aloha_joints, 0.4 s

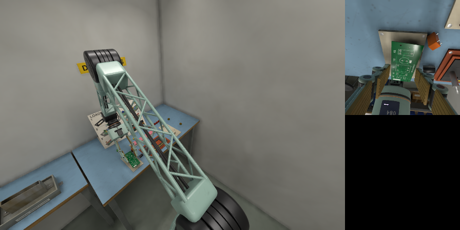R joints 7 58 92 -1 71 -1, 646 -82 49, -67 6 -74, -9 -100 0, 62. Torso joints 155. Base. Camera 38 144 803, 55 -62 -56, -75 -66 0
[0.121, 1.015, 1.611, -0.021, 1.247, -0.016, 0.35, 0.155, 0.000, 0.000, 0.000]

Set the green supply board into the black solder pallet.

[0.122, 1.002, 1.617, -0.022, 1.253, -0.016, 0.32, 0.155, 0.000, 0.000, 0.000]
